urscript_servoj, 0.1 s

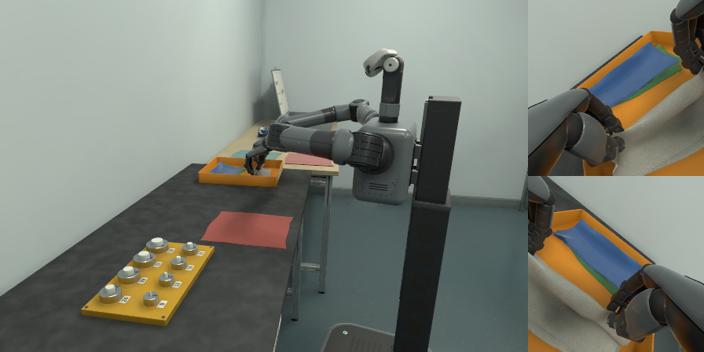R joints 74 85 -81 95 97 -37 9, 661 -355 59, 1 7 -100, 95 31 4, 0, tips 17 44 121, 25 58 124, 6 59 124, -13 55 121. L joints 94 9 -88 73 56 -76 103, 616 -193 54, 5 -7 -100, -98 -17 -4, 0, tips 17 -44 121, 24 -57 124, 6 -56 124, -13 -52 121. Torso joints 570. Base. Camera -72 1352 523, 37 -89 -28, -92 -39 2
servoj([1.2875, 1.4795, -1.4192, 1.6583, 1.6914, -0.6534, 0.1561]) # right
rq_move(255) # right
set_thumb([0.017, 0.044, 0.121]) # right
set_index([0.025, 0.058, 0.124]) # right
set_middle([0.006, 0.059, 0.124]) # right
set_ring([-0.013, 0.055, 0.121]) # right
servoj([1.6473, 0.1647, -1.5376, 1.2799, 0.9723, -1.3216, 1.7930]) # left
rq_move(255) # left
set_thumb([0.017, -0.044, 0.121]) # left
set_index([0.024, -0.057, 0.124]) # left
set_middle([0.006, -0.056, 0.124]) # left
set_ring([-0.013, -0.052, 0.121]) # left
set_torso([0.570])
set_base([0.000, 0.000, 0.0000])

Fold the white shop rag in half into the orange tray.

servoj([1.3393, 1.4485, -1.4724, 1.6157, 1.7205, -0.6473, 0.1395]) # right
set_thumb([0.020, 0.063, 0.112]) # right
set_index([0.024, 0.045, 0.119]) # right
set_middle([0.006, 0.054, 0.122]) # right
servoj([1.6478, 0.1621, -1.5360, 1.2596, 0.9760, -1.3132, 1.7780]) # left
set_thumb([0.020, -0.062, 0.112]) # left
set_index([0.023, -0.043, 0.119]) # left
set_middle([0.006, -0.051, 0.122]) # left
set_torso([0.567])
set_base([0.000, 0.000, 0.0002])
